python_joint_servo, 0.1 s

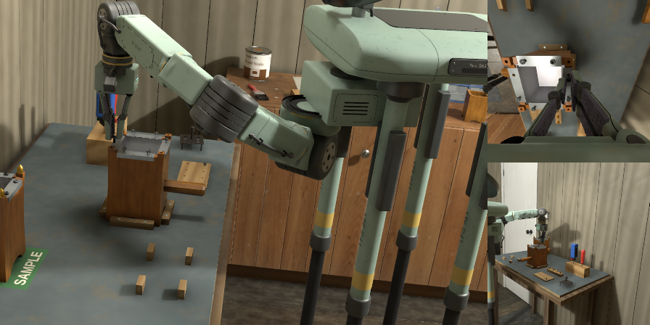R joints -47 116 70 107 59 100 -142, 633 -97 219, 0 0 -100, 97 -26 0, 8. Torso joints 619. Base. Camera 743 1423 816, -24 -89 -39, -97 21 10
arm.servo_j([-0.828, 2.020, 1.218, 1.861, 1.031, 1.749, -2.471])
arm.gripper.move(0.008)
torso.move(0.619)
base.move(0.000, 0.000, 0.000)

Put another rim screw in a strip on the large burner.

arm.servo_j([-0.830, 2.014, 1.225, 1.873, 1.038, 1.739, -2.474])
arm.gripper.move(0.000)
